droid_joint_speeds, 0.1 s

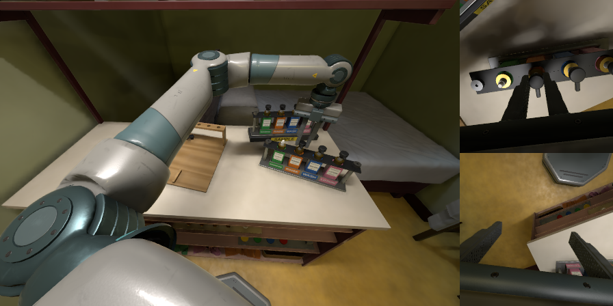R joints 118 58 -92 127 -65 98 -109, 439 -284 258, 0 0 -100, 0 100 0, 128. L joints 100 20 -94 83 -81 91 72, 665 66 161, 0 0 -100, 16 -99 0, 26. Torso joints 685. Base. Head 34 44. Camera 124 45 554, 59 40 -70, 56 -83 0

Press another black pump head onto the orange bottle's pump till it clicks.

[0.00, 0.00, 0.00, 0.00, 0.00, 0.00, 0.00, 0.00, -0.02, -0.01, -0.01, 0.00, -0.02, -0.02, 0.01, 1.00, 0.000, 0.000, 0.000, 0.00, 0.00, 0.00]
